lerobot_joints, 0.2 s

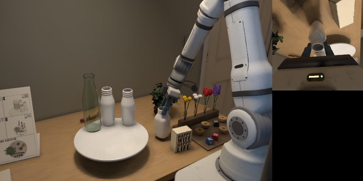R joints 12 16 132 38 31 -102, 470 -12 150, 18 29 -94, -85 53 0, 43. Torso joints 561. Base. Camera -209 559 591, 79 -49 -37, -53 -85 0
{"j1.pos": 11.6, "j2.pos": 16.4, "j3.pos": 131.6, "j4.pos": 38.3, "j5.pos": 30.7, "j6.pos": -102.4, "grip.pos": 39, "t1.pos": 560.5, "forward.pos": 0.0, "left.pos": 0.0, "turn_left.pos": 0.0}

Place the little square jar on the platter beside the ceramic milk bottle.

{"j1.pos": 10.6, "j2.pos": 10.7, "j3.pos": 131.3, "j4.pos": 33.6, "j5.pos": 33.9, "j6.pos": -91.7, "grip.pos": 31, "t1.pos": 560.6, "forward.pos": 0.2, "left.pos": 0.0, "turn_left.pos": 0.0}
